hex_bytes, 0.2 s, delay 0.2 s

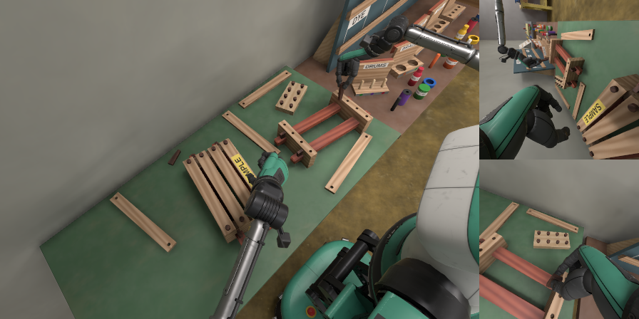R 322 660 698, -10 93 -35, -58 24 78, 0, tips 15 35 125, 16 56 126, 6 45 66, -10 42 59, -22 41 53. L 15 606 330, -49 67 56, -80 -9 -60, 20, tips 15 -23 124, 16 -71 126, 6 -44 74, -10 -40 66, -21 -39 59. Base. Camera 828, -5 85 52, 100 6 0

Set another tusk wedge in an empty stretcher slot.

69C8288887317EE822FFF800800800800800800800800800800800800800800800800800800800800800CA9800800800800800800800800800800800800800800800800800800
